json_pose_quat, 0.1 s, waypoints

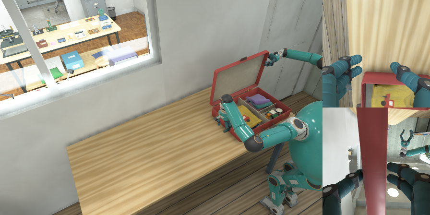R 635 -163 343, 6 100 0, -99 6 -11, 38, tips 0 -28 146, 12 27 146, -12 27 146. L 377 482 212, 0 1 -100, 100 -4 0, 50, tips 0 34 146, 12 -33 147, -12 -33 147. Base. Camera -331 1267 1334, 67 -33 -67, -51 -85 -9
{"right": {"position": [0.635, -0.163, 0.343], "rotation": [0.540, -0.513, 0.488, 0.456], "gripper": 0.038, "thumb": [0.000, -0.028, 0.146], "index": [0.012, 0.027, 0.146], "middle": [-0.012, 0.027, 0.146]}, "left": {"position": [0.377, 0.482, 0.212], "rotation": [0.002, -0.722, -0.692, -0.003], "gripper": 0.050, "thumb": [0.000, 0.034, 0.146], "index": [0.012, -0.033, 0.147], "middle": [-0.012, -0.033, 0.147]}, "base": [0.000, 0.000, 0.000]}

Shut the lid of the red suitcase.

{"right": {"position": [0.620, -0.163, 0.342], "rotation": [0.552, -0.530, 0.469, 0.440], "gripper": 0.037, "thumb": [0.000, -0.028, 0.145]}, "left": {"position": [0.376, 0.482, 0.212], "rotation": [-0.003, -0.722, -0.692, -0.001]}}
